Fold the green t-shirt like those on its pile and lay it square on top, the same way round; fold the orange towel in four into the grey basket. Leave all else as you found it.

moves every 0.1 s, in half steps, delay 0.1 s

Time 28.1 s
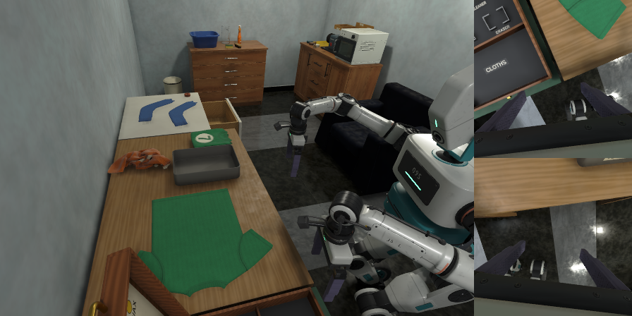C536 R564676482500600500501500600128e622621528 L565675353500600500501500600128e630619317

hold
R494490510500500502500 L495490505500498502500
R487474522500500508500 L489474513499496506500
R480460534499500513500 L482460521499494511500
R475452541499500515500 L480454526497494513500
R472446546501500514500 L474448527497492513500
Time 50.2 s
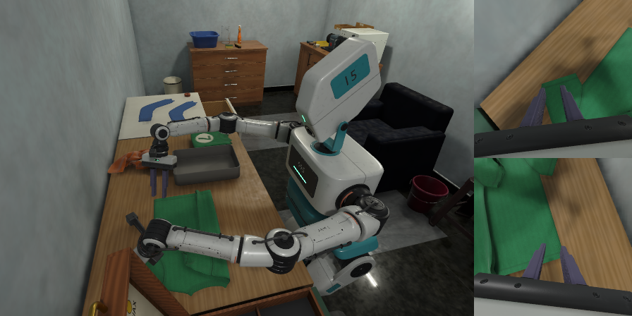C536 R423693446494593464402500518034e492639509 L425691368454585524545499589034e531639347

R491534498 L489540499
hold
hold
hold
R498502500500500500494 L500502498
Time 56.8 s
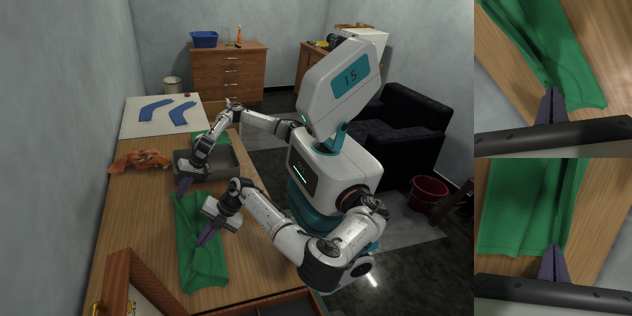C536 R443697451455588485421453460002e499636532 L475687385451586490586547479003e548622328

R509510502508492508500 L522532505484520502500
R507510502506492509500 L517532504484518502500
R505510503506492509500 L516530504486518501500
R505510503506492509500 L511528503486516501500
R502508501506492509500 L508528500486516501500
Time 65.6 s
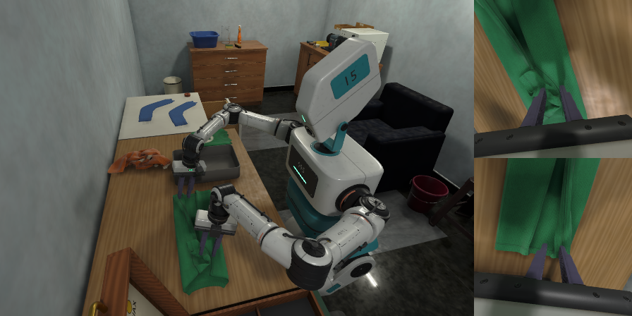C536 R448700454480598495409479465028e496635525 L481699385480598495598520503031e543627331

R525498510502516483500 L533500502506490484500
R525494508501514487500 L536496504505492486500
R520484505501512494500 L535488502502490493500
R514472505500514498500 L532478503501486498500
R502458501500520498500 L522460507502482500500
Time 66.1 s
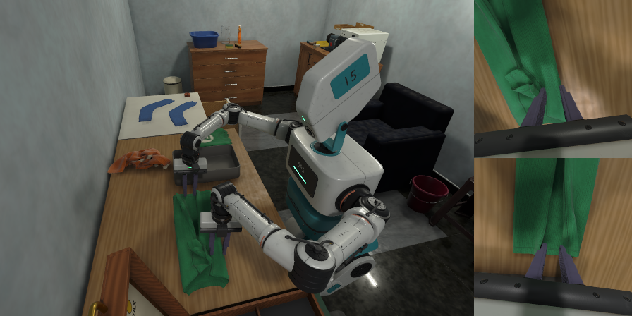C536 R454697456491600497403491479028e496634524 L490697385491600498599509514031e544628330

R491448498498524499500 L512444514502478500500e506464507
R483440496498528500500 L502432518502476500500
R481440497498528500500 L498430519500476500500
R488462495498518499500 L497456513500484500500
R496488499 L499486504
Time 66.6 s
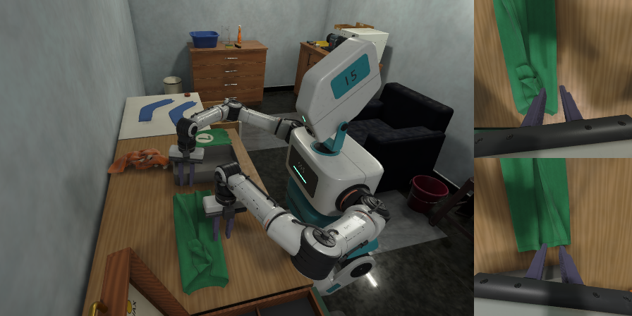C536 R451683456491600497400491502028e496628521 L492681389491600498594509534031e545619332

hold
R500500500
L499500502
R498500499502492500500 L496500509502496501500
R493502498502484500500e498496492 L496500516505490503500
R493502498502480500500 L495500520505488503500
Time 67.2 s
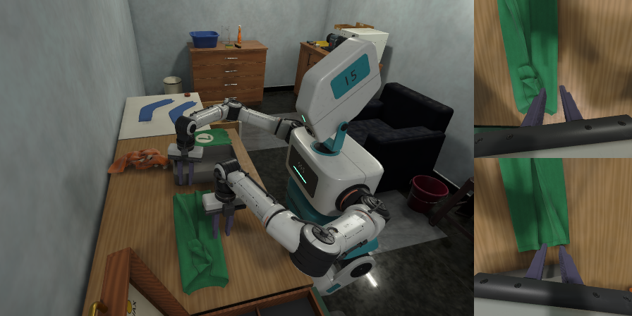C536 R451682456492600497400492501028e496628520 L492680390491600498593509536031e545618333

R491500498502478500500 L494498524505488503500
R491500498502476500500 L492498527507486502500
R493500496502476500503 L492500527507484502500
R493500496502474500500 L491500529507484502500
R491500498501474498500 L489500531507484502503
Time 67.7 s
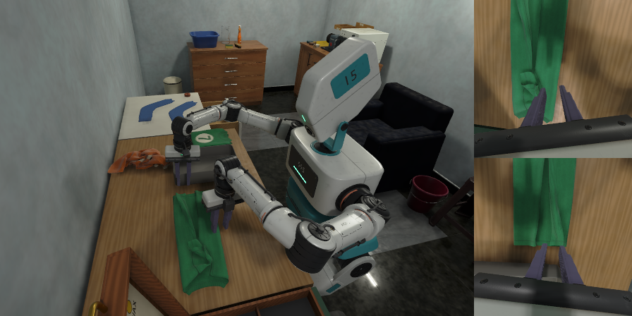C536 R449682455493600498402493479028e495628518 L490680397489599502587509548031e543618336

R491500498501472498500 L490500533507482504500
R491502496502470500500 L490500533507482504500
R493502496502470500500 L490500535507482504500e492492516
R491502498501470498500 L488500536507482504500e492490518
R491500498501470498500e500496490 L489498538509482504500
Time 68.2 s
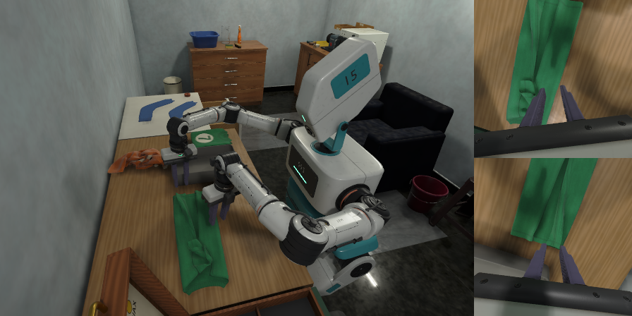C536 R446682454495600498412495453031e494628515 L487680406485599507577508563034e540617340

R493500498502468500500e500494492 L487498538509480504500
R493500496502468500500 L487500540507480504500
R493502498502468500503 L487500540507480504500
R493502498502466500500 L485500541509480504500
R493502498502466500500 L486500543509480504500
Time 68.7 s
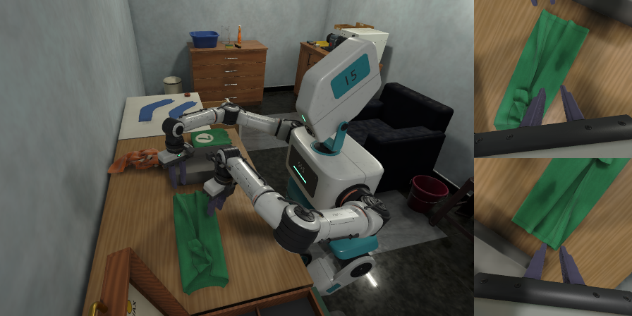C536 R444683453498600498430497429031e493628511 L484680417480597510564505577034e537616346

R493502498501468498500 L486500543509480504500
R496502499501468498500 L486500543509480504500
R498502499502466500500 L486500543507480504500
R497502497502466500500 L486500545503480505500e489486540
R495502497500468500500 L483502547502480508500
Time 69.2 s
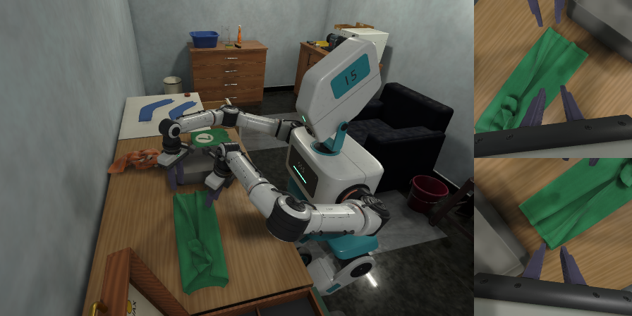C536 R443683453499600499456499410034e493629508 L480680429474596514547500588034e533616354

R496504499500468500500 L481504550502478508503
R498506499500468500503 L481508550504480507500
R498508499500470500500 L481508550504480507500
R498508499500470502500e500498500 L483510547502480508500
R498508499500470500500e502496500 L482510546502482508500
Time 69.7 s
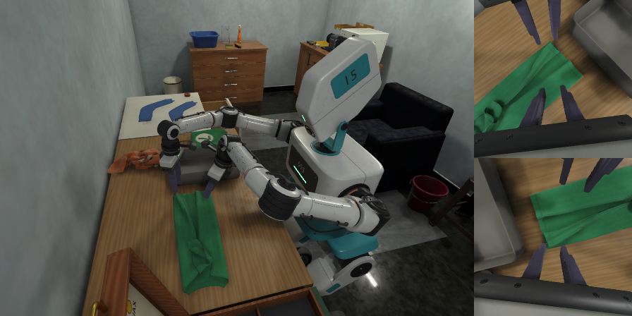C536 R442684452500600500483500401034e492630507 L475681441466594510531501595034e530614368

R500508498500472500500 L484512543502484508500
R500512498500472500500 L487514538501484506500e496498552
R498514500500474500500 L488516534501484506500
R498514500500476500500 L489516530501484506500
R500516498500478500500 L492520525501486506500
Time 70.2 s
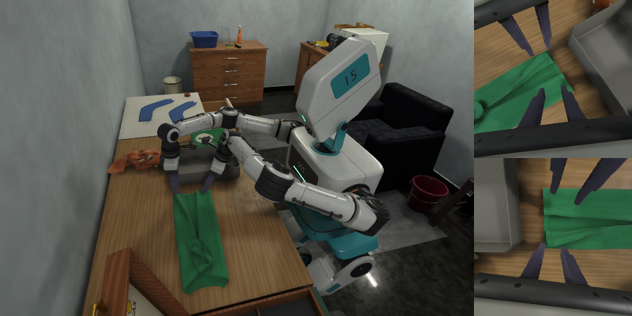C536 R442688452500600500513500401037e492631506 L471685454459591504512501599037e528614383

R500518500500482500500 L495522522501488504500
R500530500500490500500 L496536517e491532515
R500538500 L497544511e484552502
R500528500 L499532506e489540497
L500510502500500502500e497512497
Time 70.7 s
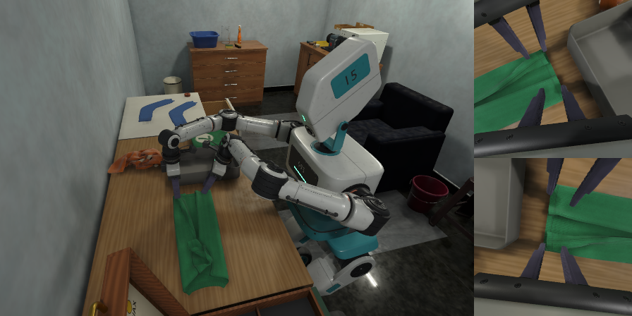C536 R441695452500600500527500404037e492634507 L469694459456590501504501600037e526622389

hold
hold
R500502500 L500502498
R500510500 L500512498
R500520498 L500524498
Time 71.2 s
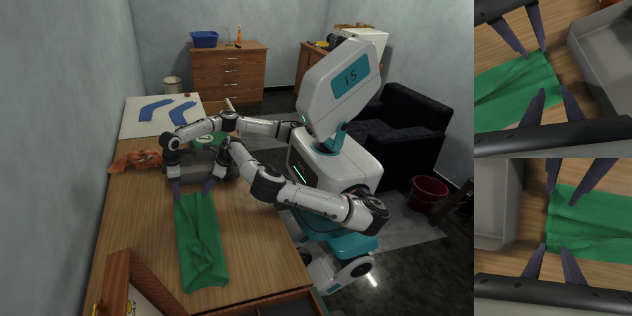C536 R442696452500600500526500404037e492635507 L469695459455590501504500600037e526624389

R499524496 L501528498
R501522496 L501526498
R501520498 L500522500
R502518500 L500518500
R500512500 L500514500
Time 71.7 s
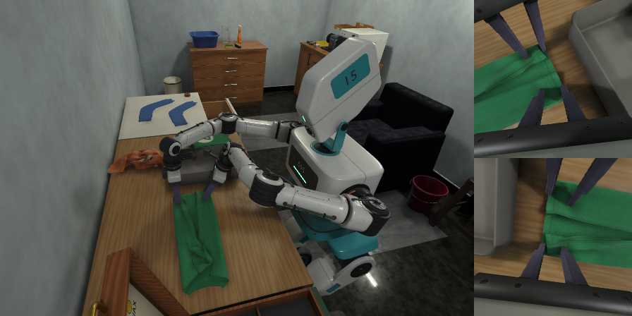C536 R442702451500600500526500404037e492638507 L469701459455589501504500600037e525627389

R500512500
L500512500
L500510500
hold
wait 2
R500510500500500500495 L500510500500500498494
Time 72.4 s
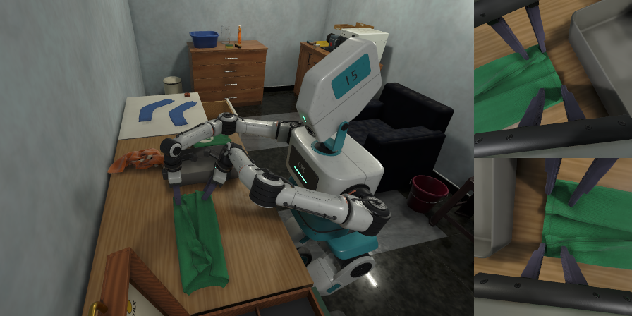C536 R442702451499600500526500403037e492639508 L469701459455589502504500600037e525627389

R501510498 L501508496
R501510494500500498490 L501508494500500498490
R502510491 L500508492
R503510495502500500493 L500508492500500498493
R502510493 L500508492
